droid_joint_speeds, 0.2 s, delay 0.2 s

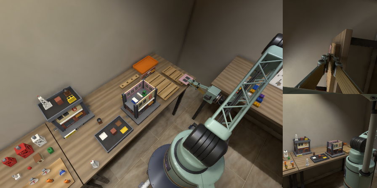R joints 133 68 127 90 88 75, -92 -623 22, 73 -68 -3, -2 2 -100, 5. Torso joints 30. Base. Camera 308 202 930, 2 -60 -80, -100 -4 1

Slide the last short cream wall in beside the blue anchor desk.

[0.00, -0.37, 0.12, -0.02, -0.36, -0.36, 1.00, 0.000, 0.000, 0.000, 0.00]
